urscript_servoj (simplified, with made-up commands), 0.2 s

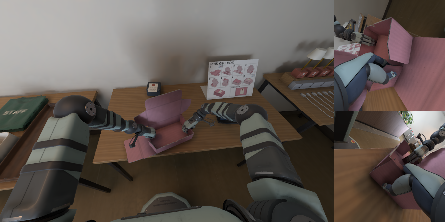R joints 90 26 32 57 0 -58 -126, 519 -198 827, -1 6 -100, -30 95 6, 3, tips 13 32 103, 16 47 104, 4 48 104, -10 48 101. L joints 106 1 9 89 -25 -3 -88, 502 52 834, 23 6 -97, -3 100 6, 0, tips 13 -33 103, 17 -43 104, 5 -41 104, -10 -45 100. Torso joints 788. Base. Camera 130 -11 1517, 65 -7 -76, -11 -99 0
right: servoj([1.5714, 0.4456, 0.5572, 1.0026, 0.0040, -1.0210, -2.2008])
right: rq_move(244)
right: set_thumb([0.013, 0.032, 0.103])
right: set_index([0.016, 0.047, 0.104])
right: set_middle([0.004, 0.048, 0.104])
right: set_ring([-0.010, 0.048, 0.101])
left: servoj([1.8490, 0.0144, 0.1541, 1.5595, -0.4301, -0.0492, -1.5389])
left: rq_move(255)
left: set_thumb([0.013, -0.033, 0.103])
left: set_index([0.017, -0.043, 0.104])
left: set_middle([0.005, -0.041, 0.104])
left: set_ring([-0.010, -0.045, 0.100])
set_torso([0.788])
set_base([0.000, 0.000, 0.0000])

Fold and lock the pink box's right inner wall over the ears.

right: servoj([1.5510, 0.4354, 0.5652, 0.9802, -0.0017, -1.0246, -2.1979])
right: rq_move(253)
right: set_thumb([0.015, 0.048, 0.095])
right: set_index([0.017, 0.040, 0.101])
right: set_middle([0.004, 0.044, 0.103])
right: set_ring([-0.010, 0.045, 0.100])
left: servoj([1.8248, 0.0146, 0.1513, 1.5402, -0.4276, -0.0569, -1.5393])
left: set_thumb([0.016, -0.061, 0.088])
left: set_index([0.016, -0.027, 0.096])
left: set_middle([0.004, -0.033, 0.100])
left: set_ring([-0.010, -0.046, 0.101])
set_base([0.000, 0.000, 0.0002])
